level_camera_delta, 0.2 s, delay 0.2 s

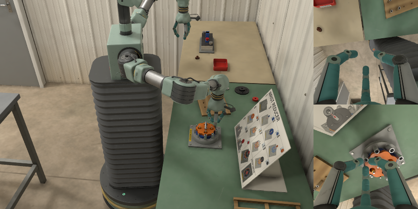R 271 1013 1234, 1 100 0, -95 1 -32, 15, tips 0 -15 146, 14 8 146, -14 8 146. L 137 769 1787, 0 100 0, 25 0 -97, 45, tips 0 31 147, 27 -15 147, -27 -15 147. Base. Camera 1965, -2 59 81, 100 4 0

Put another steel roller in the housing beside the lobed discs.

R507476572500497501508t500496500i503502500m496502500 L500500500500500500499t500500500i500500500m500501500 B500500500
